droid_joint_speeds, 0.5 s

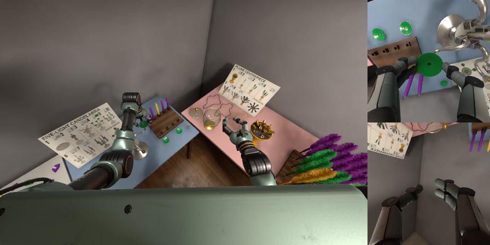R joints -36 12 136 0 -24 -90, 451 -243 1176, 97 8 -25, -12 98 -17, 23, tips 0 -20 145, 12 20 147, -12 20 147. L joints 26 1 72 0 -98 -67, 558 256 991, 0 3 -100, -40 92 3, 48, tips 0 35 145, 12 -29 147, -12 -30 147. Torso joints 935. Base. Camera 122 -2 1683, 54 -1 -84, -2 -100 0

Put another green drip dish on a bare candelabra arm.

[0.00, 0.00, 0.00, 0.00, 0.00, 0.00, 0.81, 0.000, 0.000, 0.000, 0.000, 0.000, 0.000, 0.000, 0.000, 0.000, 0.00, 0.00, -0.04, 0.00, 0.04, 0.00, 0.74, 0.000, 0.000, 0.000, 0.000, 0.000, 0.000, 0.000, 0.000, 0.000, 0.000, 0.000, 0.000, 0.000]
